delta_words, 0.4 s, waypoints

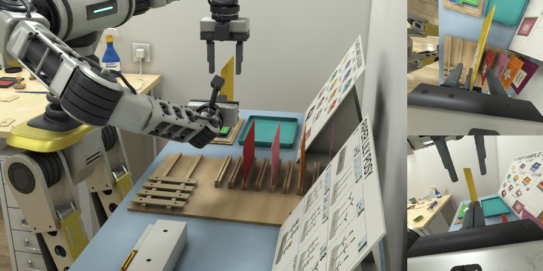R 38 401 1257, 23 0 97, 97 0 -23, 0. L 48 333 1299, 0 100 0, 97 0 -23, 55. Base. Camera 585, -1 36 93, 100 1 0

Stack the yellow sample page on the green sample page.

R left 2 away 4 close 1 L up 4 away 2 tipaway 0 open 16 B500500500
